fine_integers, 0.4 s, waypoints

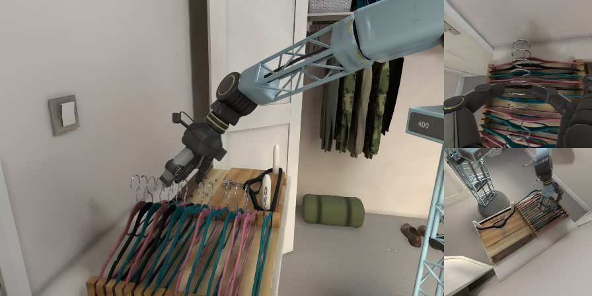R 889 -105 220, 61 -8 -78, -46 -85 -27, 48, tips 0 -37 161, 30 123 158, 0 34 163, -30 124 157. Base. Camera 948 653 541, -23 -93 -30, -97 25 -1
88910,-10458,22026,-27516,8325,-9861,4819,0,-3725,16074,3034,12292,15778,0,3424,16308,-3034,12449,15722,0,0,0

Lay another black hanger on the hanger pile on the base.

89809,-10892,20732,-27489,8331,-9897,4033,0,-3234,15756,3034,12498,15679,0,2999,16034,-3034,12433,15668,-2,-1,0
